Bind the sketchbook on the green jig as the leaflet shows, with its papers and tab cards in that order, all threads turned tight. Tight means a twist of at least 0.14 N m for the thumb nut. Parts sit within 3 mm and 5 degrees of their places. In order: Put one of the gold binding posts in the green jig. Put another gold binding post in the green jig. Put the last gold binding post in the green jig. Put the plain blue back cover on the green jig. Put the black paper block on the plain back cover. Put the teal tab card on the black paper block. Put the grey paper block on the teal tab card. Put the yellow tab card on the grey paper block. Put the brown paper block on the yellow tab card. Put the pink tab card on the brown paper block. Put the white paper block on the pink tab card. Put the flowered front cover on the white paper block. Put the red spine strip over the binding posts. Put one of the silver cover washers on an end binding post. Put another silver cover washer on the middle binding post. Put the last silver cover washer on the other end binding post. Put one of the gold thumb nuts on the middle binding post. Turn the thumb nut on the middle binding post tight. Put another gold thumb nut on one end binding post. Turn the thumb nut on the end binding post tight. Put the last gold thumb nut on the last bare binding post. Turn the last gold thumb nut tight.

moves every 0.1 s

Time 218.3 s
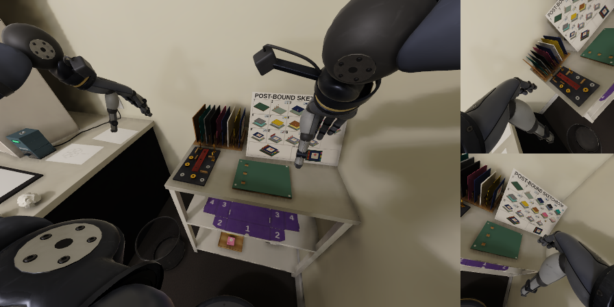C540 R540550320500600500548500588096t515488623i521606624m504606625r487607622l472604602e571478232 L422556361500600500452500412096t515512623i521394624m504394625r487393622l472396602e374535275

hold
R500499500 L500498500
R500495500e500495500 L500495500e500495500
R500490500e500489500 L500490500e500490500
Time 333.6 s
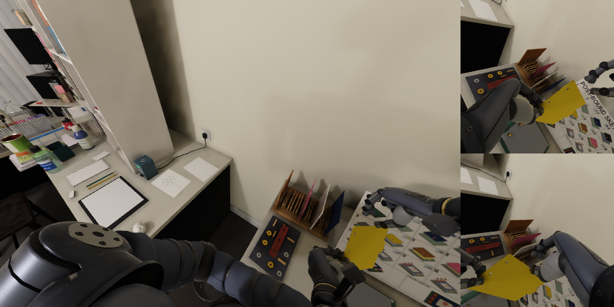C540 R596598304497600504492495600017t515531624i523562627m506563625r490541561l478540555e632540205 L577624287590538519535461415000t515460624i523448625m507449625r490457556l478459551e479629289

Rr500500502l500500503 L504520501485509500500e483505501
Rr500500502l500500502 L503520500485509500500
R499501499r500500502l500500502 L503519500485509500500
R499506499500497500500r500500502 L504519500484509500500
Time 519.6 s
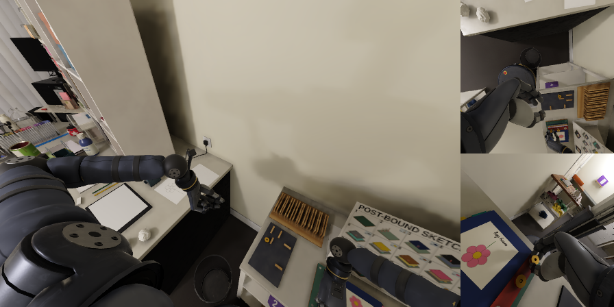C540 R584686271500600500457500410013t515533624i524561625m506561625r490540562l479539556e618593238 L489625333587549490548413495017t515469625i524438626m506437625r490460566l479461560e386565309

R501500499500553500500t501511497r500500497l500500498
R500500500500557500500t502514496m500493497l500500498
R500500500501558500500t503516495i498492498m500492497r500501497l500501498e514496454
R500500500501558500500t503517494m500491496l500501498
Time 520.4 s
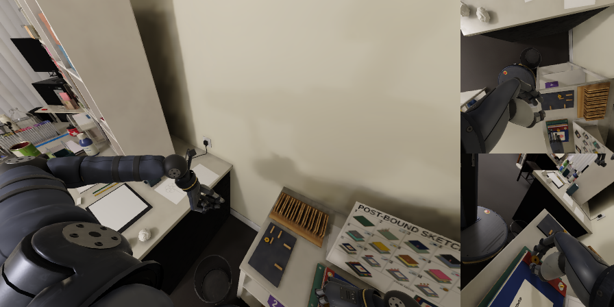C540 R584686271501600499413501550013t515533624i524561625m506561625r490541557l478541552e627589204 L489625333587549490548413494017t515469625i524438626m506437625r490460566l479461560e386565310

R500501500501531500500m499492497r500502499
R499500500501525500500
R499500500500523501500t502514495i499493497m500493497e495507483
R499500500500523501500t502510497i499495498m500495498
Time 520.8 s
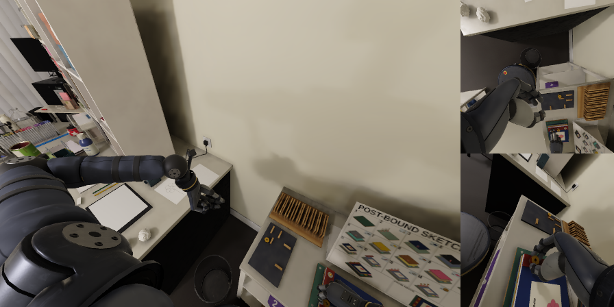C540 R584686271500600500441500581012t515533624i524560625m506560625r490543556l478541551e626588197 L489625333587549490548413495017t515469625i524438626m506437625r490460566l479461560e386565309

R499500500500523500500t502513496i499495498m500494498
R499500500500523500500t502515495i499493498m500493497
R499500500500525500500t503517494m500492496
R500500501500528500500i498492497
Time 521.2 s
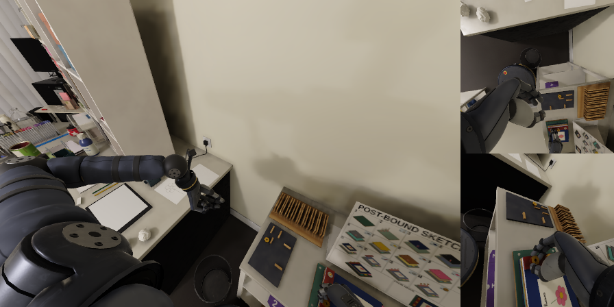C540 R584686271499600500468500595013t514533624i524560625m506560625r490543556l478541551e619596186 L489625333587549490548413495017t515469625i524438626m506437625r490460566l479461560e386565310

R500500501500532499500
R499500501500536499500
R499500501500542499500
R500500501500548500500
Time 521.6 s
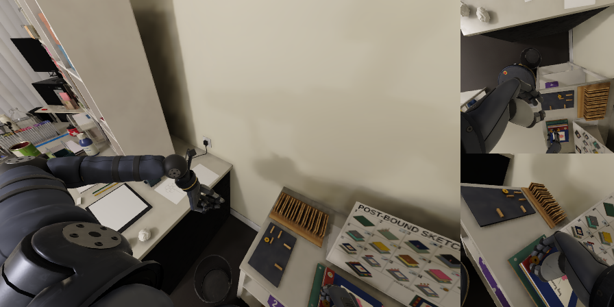C540 R584686271500600500518500598012t514533624i523560625m506560625r490543556l478541551e603610176 L489625333587549490549413495017t515469625i524438626m506437625r490460566l479461560e386565310

R500500501500553500500e438545499
R500500501499556499500
R500500501499558499500
R500500501499559500500e431534536
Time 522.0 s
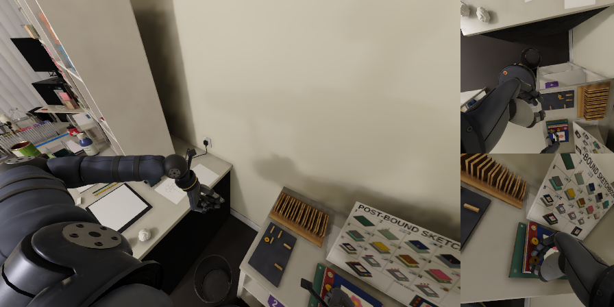C540 R584686271499600501589500546013t515532624i523560625m506560625r490543556l478541551e575629179 L489625333587549490548413495017t515469625i524438626m506437625r490460566l479461560e386565310

R500500501499557500500e445525545
R500500501499554499500e456517549
R499500501499544500500
R499500501499530500500
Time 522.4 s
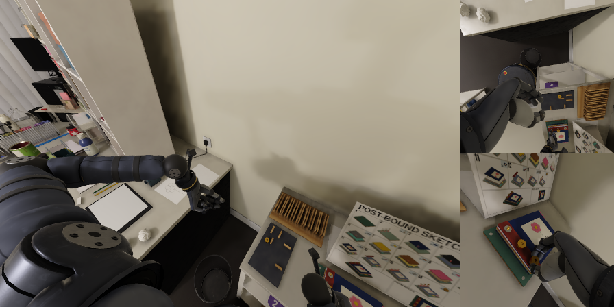C540 R584686271500600501596500470013t515532624i523560625m506560624r490543556l478541551e555637197 L489625333587549490548413495017t515469625i524438626m506437625r490460566l479461560e386565309

R499500500499515500500
R500499500500505500500t502513496i499495498m500495498
Rt502512497i499495499m500495499
hold
